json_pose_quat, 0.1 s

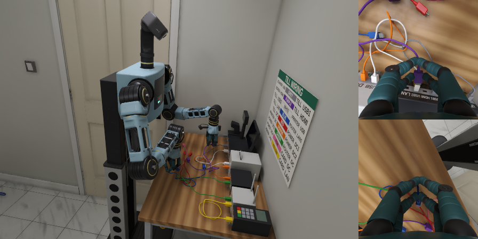R 204 -69 70, -5 -8 -100, -85 53 0, 0, tips 19 -1 131, 19 8 132, -19 5 132, -19 -5 132. L 404 216 95, 0 0 -100, -26 96 0, 0, tips 18 3 130, 19 -6 132, -19 -15 131, -19 15 131. Base. Camera 367 -1021 798, -13 90 -41, 98 17 6
{"right": {"position": [0.204, -0.069, 0.070], "rotation": [0.043, 0.482, -0.875, 0.021], "gripper": 0.000, "thumb": [0.019, -0.001, 0.131], "index": [0.019, 0.008, 0.132], "middle": [-0.019, 0.005, 0.132], "ring": [-0.019, -0.005, 0.132]}, "left": {"position": [0.404, 0.216, 0.095], "rotation": [0.001, -0.132, 0.991, 0.000], "gripper": 0.000, "thumb": [0.018, 0.003, 0.130], "index": [0.019, -0.006, 0.132], "middle": [-0.019, -0.015, 0.131], "ring": [-0.019, 0.015, 0.131]}, "base": [0.000, 0.000, 0.000]}

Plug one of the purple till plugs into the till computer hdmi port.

{"right": {"thumb": [0.019, 0.028, 0.109], "index": [0.019, -0.035, 0.096], "middle": [-0.019, -0.036, 0.095], "ring": [-0.019, 0.037, 0.095]}, "left": {"position": [0.415, 0.258, 0.079], "rotation": [0.000, -0.050, 0.999, 0.006], "thumb": [0.018, -0.024, 0.111], "index": [0.019, 0.038, 0.094], "middle": [-0.019, 0.027, 0.100], "ring": [-0.019, -0.027, 0.100]}}
